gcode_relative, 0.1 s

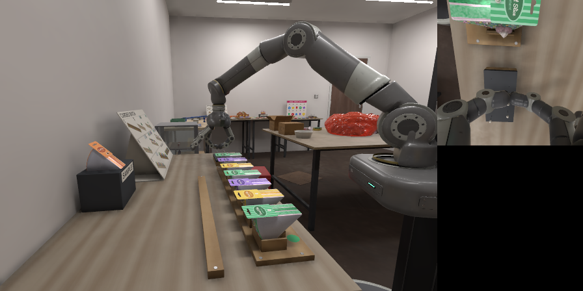R 644 -314 861, 2 0 -100, 95 31 2, 0, tips 0 -13 158, 30 122 159, 0 9 160, -30 122 159. Base. Camera 453 682 1071, 18 -96 -19, -98 -18 -1

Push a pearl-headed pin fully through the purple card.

G91 G1 X-7.9 Y18.9 Z9.3 A0.0 B0.0 C0.0 S0.4
M100 (thumb) 0.0 1.9 -0.1
M100 (middle) 0.0 -1.2 0.6
